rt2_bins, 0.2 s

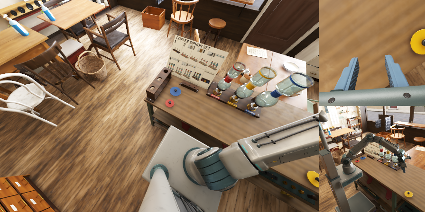R 454 -513 959, 15 -10 -98, -53 -85 0, 42. Base. Camera -23 182 1520, 39 23 -89, 52 -86 0

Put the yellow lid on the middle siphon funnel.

0 110 103 104 128 129 113 159 128 128 128
